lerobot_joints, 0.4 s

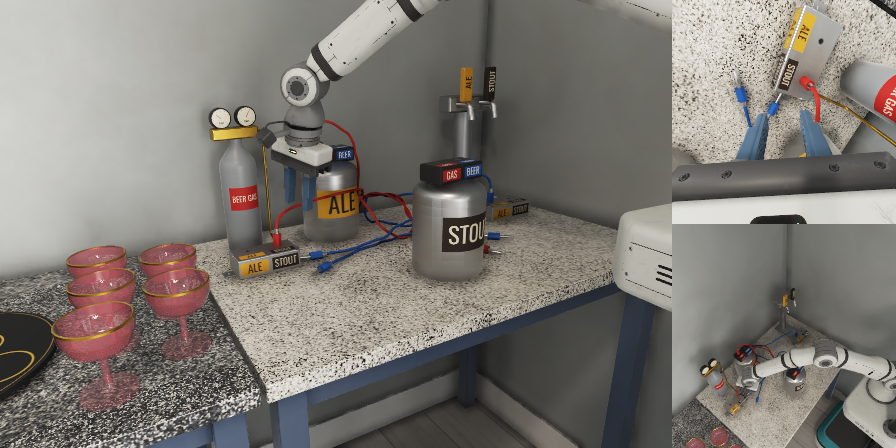R joints -44 57 67 -11 45 110, 607 485 143, 24 5 -97, 83 51 23, 35. Torso joints 550. Camera -240 733 375, 89 -34 -31, -37 -93 -4
{"j1.pos": -43.9, "j2.pos": 57.2, "j3.pos": 66.6, "j4.pos": -10.6, "j5.pos": 44.8, "j6.pos": 109.8, "grip.pos": 32, "t1.pos": 549.9}

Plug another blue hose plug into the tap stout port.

{"j1.pos": -38.8, "j2.pos": 53.7, "j3.pos": 74.9, "j4.pos": 8.2, "j5.pos": 36.4, "j6.pos": 104.5, "grip.pos": 32, "t1.pos": 549.9}
